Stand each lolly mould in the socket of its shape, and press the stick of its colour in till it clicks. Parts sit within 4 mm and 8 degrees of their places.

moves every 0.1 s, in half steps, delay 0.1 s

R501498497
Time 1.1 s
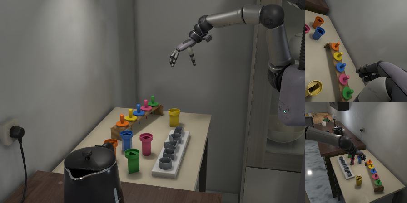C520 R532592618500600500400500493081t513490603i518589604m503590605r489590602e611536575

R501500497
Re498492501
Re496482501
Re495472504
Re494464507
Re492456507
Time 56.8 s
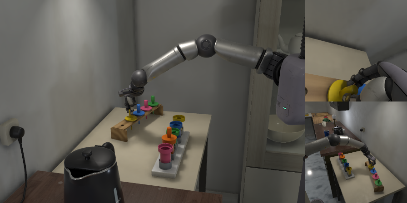C520 R472640598500600500459500591012t513525604i520549606m506550605r492534555e551563573

R502448499500514500500t501508498i499496499
R501422497500520500500m500497499r500500498
R507410495500524500500r500500498
R525416488500526500500
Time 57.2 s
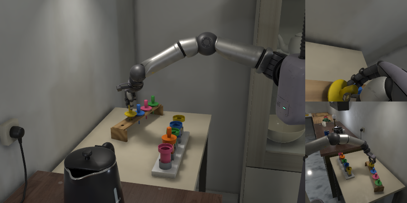C520 R472632598500600500466500594011t513526604i520549606m505551605r492534551e551561573

R550430480500526500500r500500498
R582444468500530500500
R611450459500534500500e553398492
R629456452500538500500i499495498m500496498r500501498e561396487
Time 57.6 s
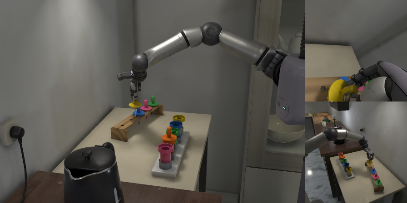C520 R480622595500600500480500598011t513526604i520549606m505551605r492534549e555551573

R639460448500540500500t501510497
R642466446500542500500t501511497i499494498m500495498
R643470448501542497500r499501499
R643476448499542498500
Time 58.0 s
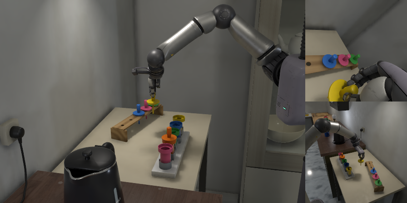C520 R500616587499600500501500600011t513526604i520549605m505550605r492535548e565535571

R637482449501540497500r500501499e561440480
R614496457499534498500e546456480
R588510466499528498500e528474483
R554514479499518498500
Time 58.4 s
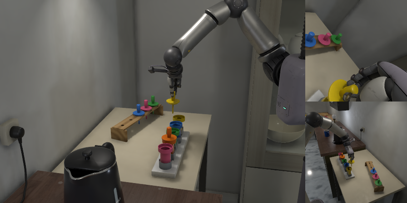C520 R520614580499600500522500598011t513526604i520549606m505550605r492536547e575525568

hold
hold
hold
hold
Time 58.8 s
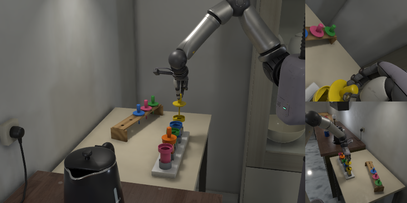C520 R525615578500600500527500596011t513526604i520549606m505550605r492536547e576524567

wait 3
R497510499503500501500
R496520500503500503500
R496530500
R497534499
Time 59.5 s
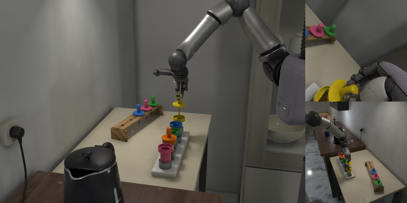C520 R525617578500600501527500596011t513526604i520549606m505550605r492536547e575524566

R501536497
R503536497
R501536497
R501536497
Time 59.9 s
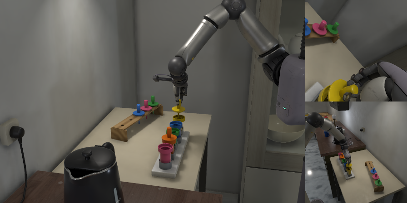C520 R524622578499600501527499596011t513526604i520549606m505550605r492536547e572527566

R501534497
R502534499
R502532499
R502530499
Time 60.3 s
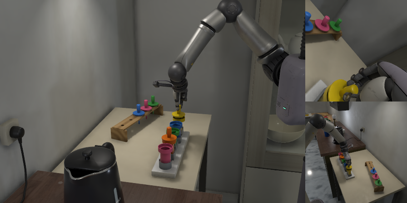C520 R524628578499600501527499596011t513526604i520549606m505550605r492536547e569529565

R501520497
hold
hold
hold
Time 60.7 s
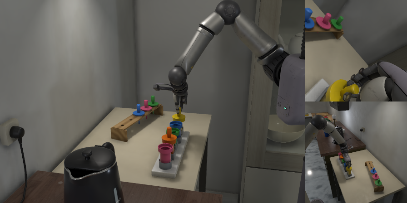C520 R525631578499600501527499596010t513526604i520548605m505550605r492536547e567531565

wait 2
R501502497t500508498i499496499m500497499
R501496497t500503500i500499500m500499500
R501494497t500499500i500501500m500501500
R501488497t500498500i500502500m500502500
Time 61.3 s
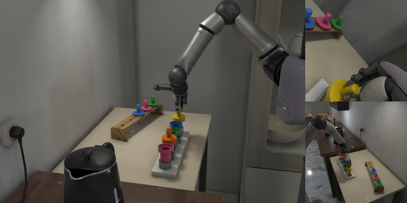C520 R524631578499600501527499596011t513526604i520549606m505551605r492536547e567531565

R500470500t500497500i500503500m500503500
R498446507500498500500t500496500i500504500m500504500
R489430528500496500500t500494500i500509500m500506500r500499504e535472518
R479428556t500496500m500505500e533478530
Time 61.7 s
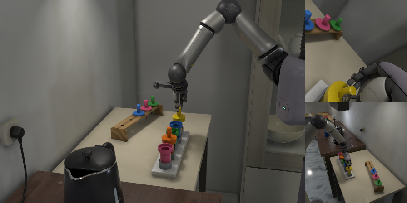C520 R524627579499600501527499596018t513523605i520552606m505554605r492536547e569529566

R463448587500494500500r500499504e518496540
R454476613500494500500r500499505
R447500628500494500500m500501500
R445516633500494500500r500499504
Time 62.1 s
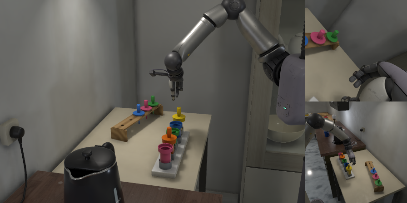C520 R519619590499600500524500597028t512519604i520559606m505559605r492535552e573528572

R443524634502494499500
R445528633502492499500
R445528635502492499500
R445530635
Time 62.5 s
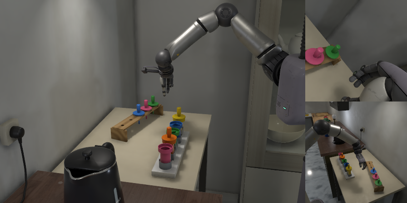C520 R510622611500600500521500598028t512519605i520560606m505560605r492534556e569536581

R447530633500494500500
R448532626501494502500
R457530605501494502500
R467528581
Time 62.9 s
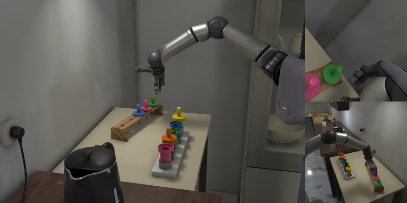C520 R501627632501600500518500598028t512519605i520560606m505560605r492534556e564550590

R481518550
R492510524501498502500
R498502507
hold
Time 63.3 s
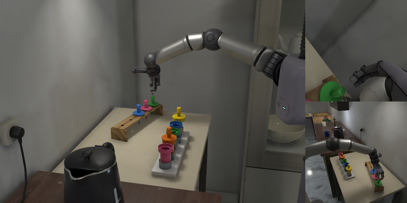C520 R497631643500600500516500599028t512519605i520560606m505560605r492534556e560560592

hold
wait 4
R503496497
hold
hold
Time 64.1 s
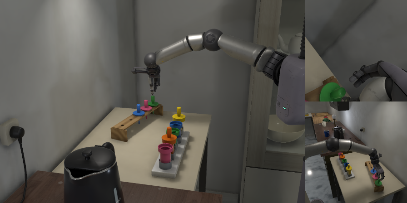C520 R497631643500600500516500599028t512519605i520560606m505560605r492534556e560561592

hold
R501510497
R502522499
R502532499
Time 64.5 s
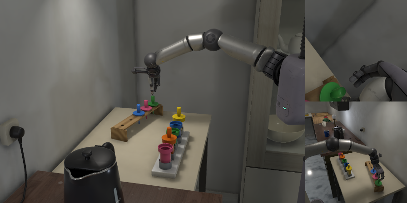C520 R497632643500600500516500599028t512519605i520560606m505560605r492534556e560560592

R500536500t500505500i499494499m500496500
R500536500i499493499
R500534500t500505500i500494500m500495500
R501524497t500504500i500496500m500495500
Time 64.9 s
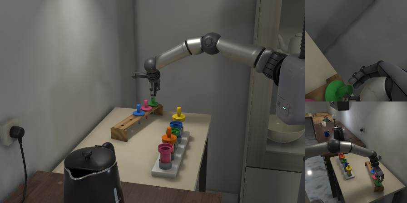C520 R497637643500600500516500599020t513523605i520554605m505556605r492534556e559564592

Rt500504500i500496500m500495500
Rt500504500i500495500m500495500
Rt500500499i500499500m500495500
Rt500502499i500499499m500500499
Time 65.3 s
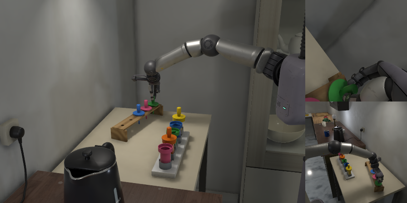C520 R497640643500600500516500599013t512525605i520550606m505551605r492534556e559566592

R502496499t501508498i499497499m500499499r500500499e495498493
R502476499t501512497i499496499m500497498r500500497
R502450499t501509498m500497499
R502424499
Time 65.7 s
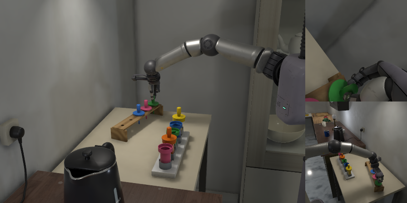C520 R497638643500600500516500599011t513527604i520551606m506551605r492534554e558566592

R504408494r500500498
R508410476m499496498r500500498
R512422453
R517438418t501508498r500500498
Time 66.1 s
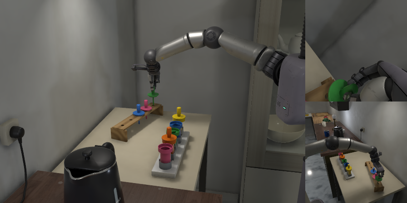C520 R497626642500600500516500599011t513527604i520551606m505551605r492534551e561558592

R523452390i499495498r500500498
R530464372t501509498r500500498e525418454
R532472363r500501498
R533478360t501510497i499495498m500496499
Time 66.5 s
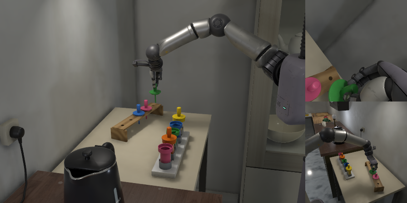C520 R500618625499600500515500599011t512527604i520550605m505551605r492534549e565545587

R533482358t501511496i499494498
R533486358r500501499
R533486358t501510497m500495498
R532488357e509462436
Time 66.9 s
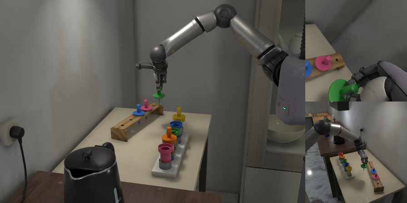C520 R505616603499600500515500599011t512527604i520551605m505551605r492535548e568536579

R532488357e506466433
R532488357e505472431
R532490357e506478433
R533492358e504484434
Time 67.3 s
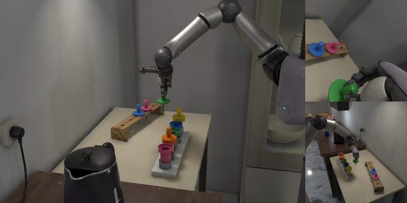C520 R509614581499600500516500599011t512527604i520550605m505551605r492535547e569530568

R533494358e502488433
R532496361e501492431
R529500366
R525508387499500498500
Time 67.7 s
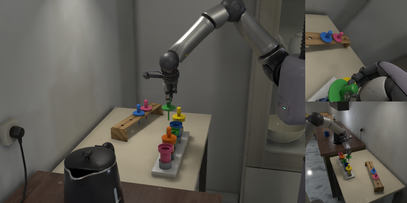C520 R514613559499600500516500599011t512527604i520550605m505551605r492535547e570527558

R520512413
R514512447
hold
hold
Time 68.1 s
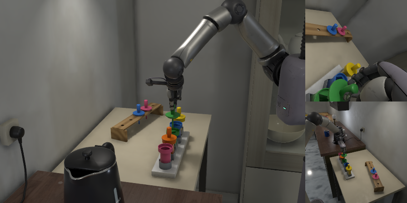C520 R517615546500600500516500599011t512527604i520550605m505551605r492535547e569528550

hold
hold
R501510497503500501500
R501522497
R501532497504500500500
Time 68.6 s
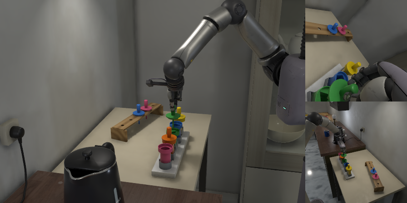C520 R517616545500600500516500599011t512527604i520550605m505551605r492535547e568529549

R501536497
R501536497503500501500
R502538499
R502538499
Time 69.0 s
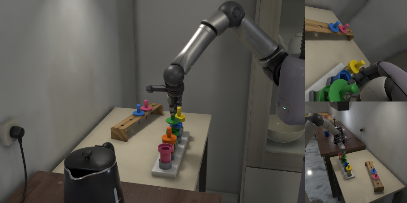C520 R517621545500600502516498599011t512527604i520550605m505551605r492535547e566531547

R502538499
R502536499
R501534497e488518485
R501532497
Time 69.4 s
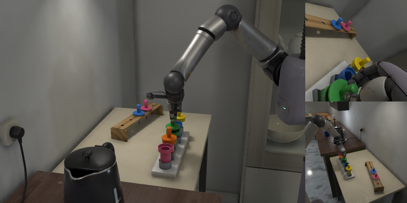C520 R517627545500600502516498599011t512527604i520550605m505551605r492535547e563534546

R501530497
R502522499
hold
hold
